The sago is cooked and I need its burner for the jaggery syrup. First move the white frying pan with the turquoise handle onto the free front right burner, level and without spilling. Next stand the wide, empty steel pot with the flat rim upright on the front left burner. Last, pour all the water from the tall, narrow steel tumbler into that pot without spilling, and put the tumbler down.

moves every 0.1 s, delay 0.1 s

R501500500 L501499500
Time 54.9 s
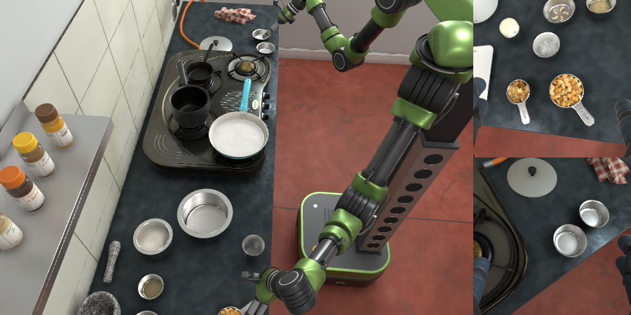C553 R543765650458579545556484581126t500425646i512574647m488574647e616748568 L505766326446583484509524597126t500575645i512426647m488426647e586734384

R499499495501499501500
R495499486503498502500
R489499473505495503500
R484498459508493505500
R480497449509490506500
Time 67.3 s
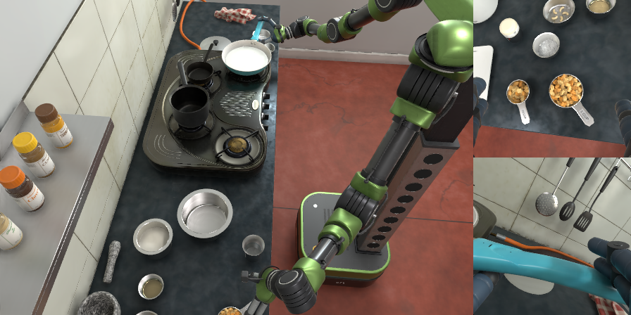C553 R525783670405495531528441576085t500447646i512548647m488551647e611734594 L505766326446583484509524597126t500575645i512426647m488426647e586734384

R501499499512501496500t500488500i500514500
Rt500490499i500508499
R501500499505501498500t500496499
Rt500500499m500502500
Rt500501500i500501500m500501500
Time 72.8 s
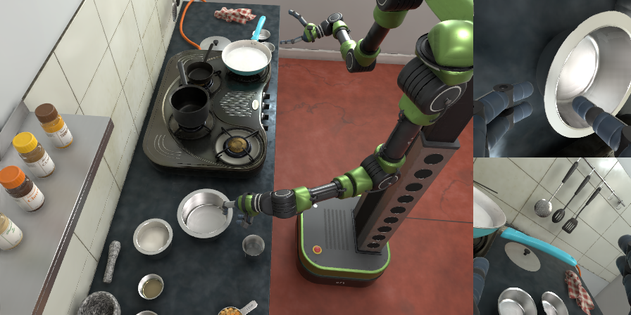C553 R561773657405495532527432568126t500425645i512574647m488574647e628750566 L494801411454588512415452523040t500529646i512472647m488472647e617754428

L489530502
L494524501t500494500i500505500m500505500
L498515500t500494500i500505500m500505500
Lt500494500i500505500m500505500
Lt500494500i500505500m500505500
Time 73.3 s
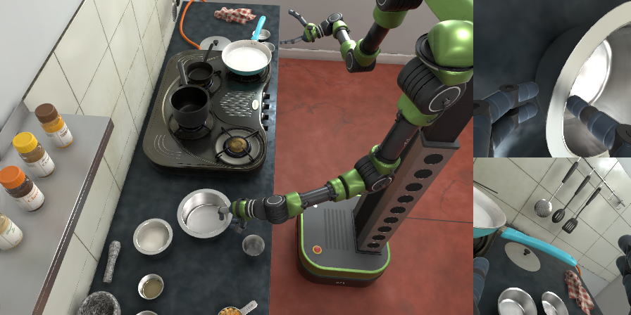C553 R561772657405495532527432568126t500425645i512574647m488574647e628750566 L491811412454588512415452523025t500521646i512479647m488479647e613754427

Lt500494500i500505500m500505500
Lt500494500i500505500m500505500
Lt500494500i500505500m500505500
Lt500494500i500506500m500506500
Lt500494500i500506500m500506500
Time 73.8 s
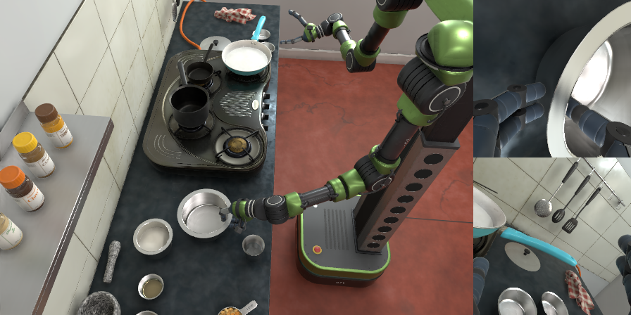C553 R561773657405495532527432568126t500425645i512574647m488574647e628750566 L491811412454588512415452523008t500512646i512487647m488487647e613754427

Lt500499500i500506500m500506500
Li500506500m500506500
Li500506499m500506499
Lt500492497i500504498m500505498
Lt500479489i500512493m500513493
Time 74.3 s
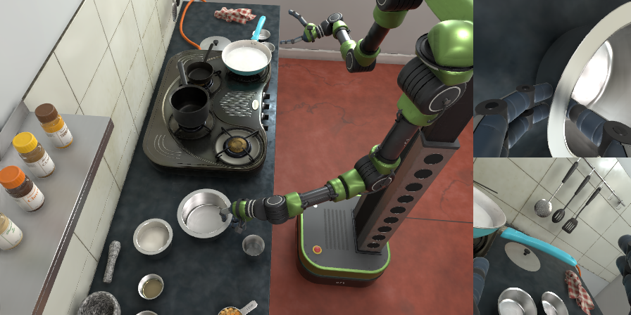C553 R561772657405495532527432568126t500425645i512574647m488574647e628750566 L491811412454588512415452523003t500512646i512493647m488492647e613754427

Lt500468481i500520488m500521488
L501493499t500468479i500523487m500524486
L501486499
L501475499
L501467500t500471481
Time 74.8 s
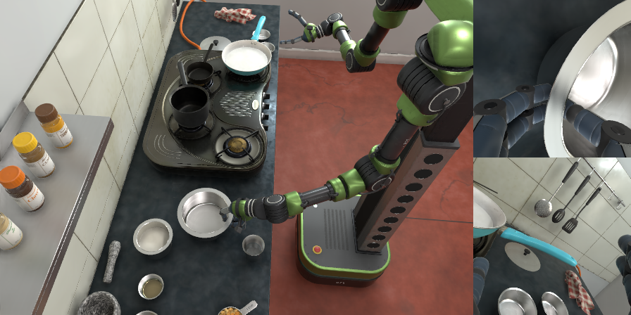C553 R561772657405495532527432568126t500425645i512574647m488574647e628750566 L491808412454588512415453523000t500509645i512493646m488493646e613754427

L501463500
L501464500
R501500499 L501474499
hold
hold
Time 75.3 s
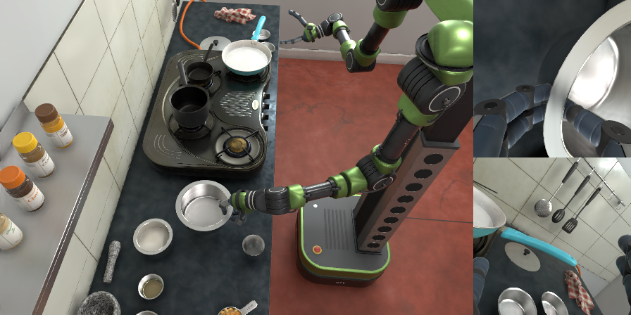C553 R561773657405495532527432568126t500425645i512574647m488574647e628750566 L491796412454588512415453523000t500509645i512493646m488493646e614754427

hold
L501499500501500502500
hold
hold
L501498499
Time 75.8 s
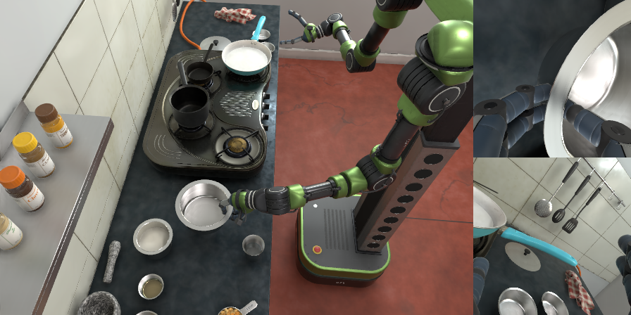C553 R561773657405495532527432568126t500425645i512574647m488574647e628750566 L491796412454588513415452523000t500509645i512493646m488493646e614754427

L503492503500501501500
L505481510500503501500
L508467519500505501500
L511455528500507501500
L515452537500508500500
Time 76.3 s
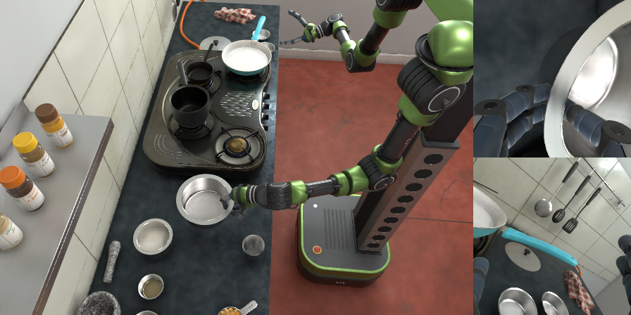C553 R561773657405495532527432568126t500425645i512574647m488574647e628750566 L493788417454588514416452527000t500509645i512493646m488493646e616754428

L518454545500509500500
L521464553500510499500
L523477559500511499500
L525488563500512499500
L525495564500512500500
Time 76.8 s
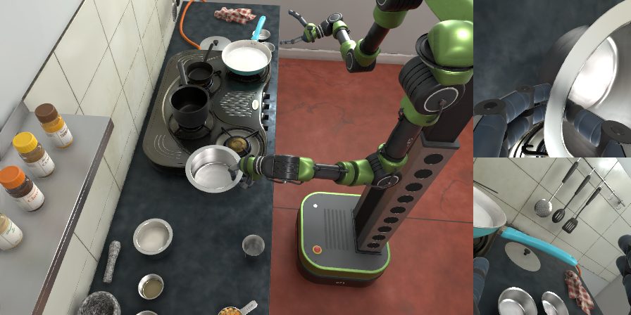C553 R561773657405495532527432568126t500425645i512574647m488574647e628750566 L501774439459589519420454539000t500509645i512493646m488493646e622754429

L526498565500512500500
L525498565500511500500
L525499565501511499500
L525499564501511499500
L524501559501511499500
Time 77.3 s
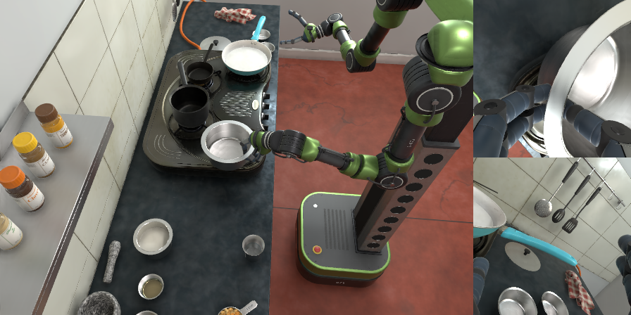C553 R561773657405495532527432568126t500425645i512574647m488574647e628750566 L513774469464590525427457553000t500509645i512493646m488493646e627754428

L521504550501510500500
L515509536501507500500
L509515519
L504518507
L502516501
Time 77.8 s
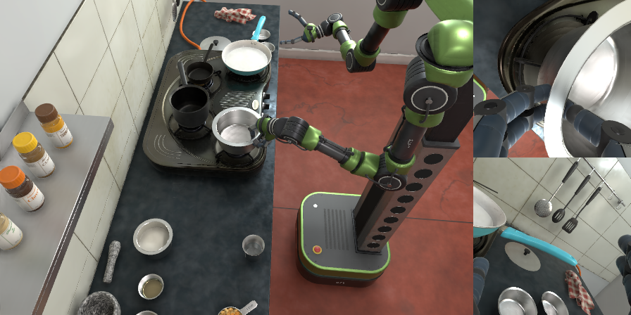C553 R561773657405495532527432568126t500425645i512574647m488574647e628750566 L517779481467590527431457559000t500509645i512493646m488493646e627754427

L501512499501500500500t500484492i500512494m500513494
L501506499t500499500i500501500m500501500
Lt500502500i500498500m500499500
Lt500502500i500497500m500497500
Lt500503499i500496500m500496500
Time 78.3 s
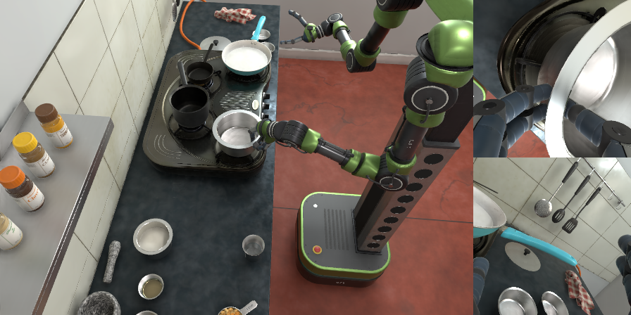C553 R561773657405495532527432568126t500425645i512574647m488574647e628750566 L518782481467590528431457558003t500512645i512491646m488491646e628754427

Lt500507499i500491500m500490500
Lt500518500i500484501m500483500
Lt500514501
Lt500509501
Lm500496500
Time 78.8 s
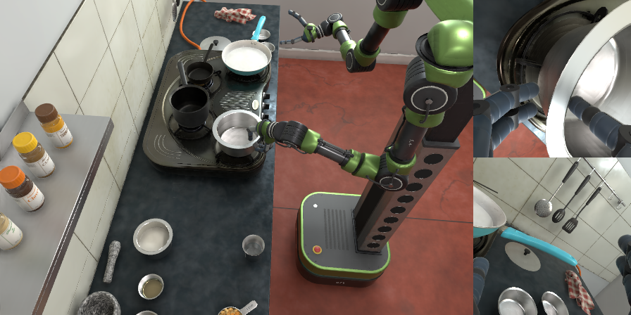C553 R561773657405495532527432568126t500425645i512574647m488574647e628750566 L517782481467590528431457558034t500527645i512476647m488475646e628754427

Li500498500
hold
hold
hold
L504490496t500508500i500492500m500492500
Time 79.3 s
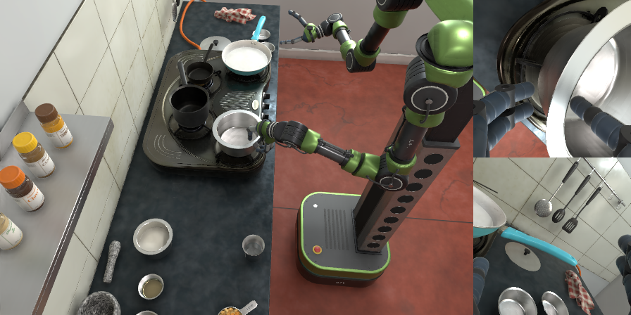C553 R561773657405495532527432568126t500425645i512574647m488574647e628750566 L517782481467590528431457558036t500527646i512474647m488474646e628754427

L508480493t500512500i500488500m500488500
L513467488
L516461483499501500500t500502500i500498500m500498500
L513468470495503501500t500506500i500493500m500493500
L508482457491505502500t500514500i500486500m500486500
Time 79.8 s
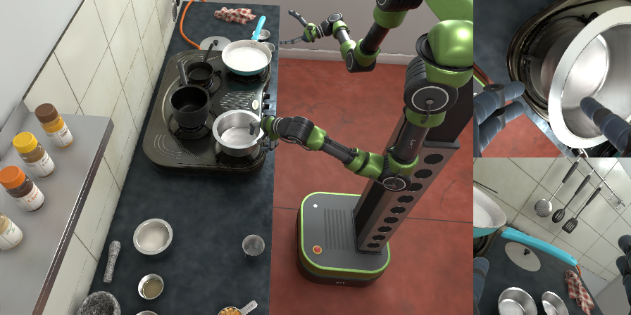C553 R561773657405495532527432568126t500425645i512574647m488574647e628750566 L522771476467591527432458560056t500537646i512464647m488464646e631754427

L502500445487507503500t500519500i500481500m500481500
L499511439485508503500
L497519436483508503500
L497521435483509504500
L497522435483509505500
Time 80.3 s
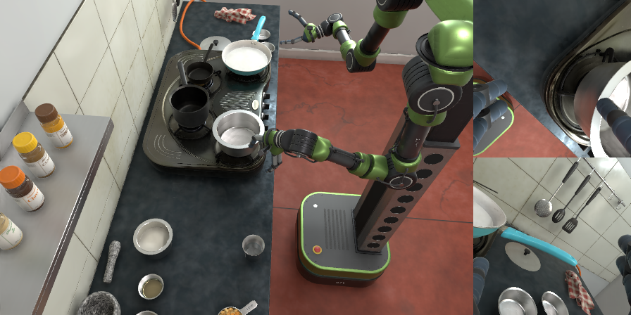C553 R561773657405495532527432568126t500425645i512574647m488574647e628750566 L521775452465593512441468574093t500556646i512446647m488446646e633754429

L499521435484510506500
L502521435484511508500
L505521434485513510500
L508520436486514512500
L510519438487514513500
